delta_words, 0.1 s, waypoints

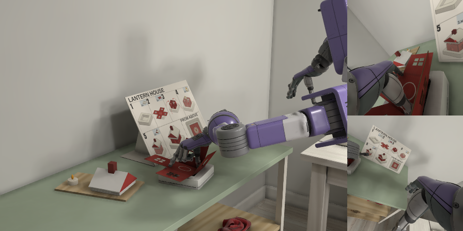R 490 452 1786, 0 100 0, -60 0 80, 96, tips 15 -12 123, 21 106 124, 4 106 125, -13 107 122. L 37 674 1653, -24 97 -7, 91 25 33, 72, tips 15 12 123, 15 -106 124, 6 -44 74, -10 -40 66. Base. Camera 725, 0 28 96, 100 1 0

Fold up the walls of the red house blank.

R right 0 L right 5 down 3 away 1 tipnear 2 tipleft 3 close 1t500500500i500500500m500500500r500500500 B500500500
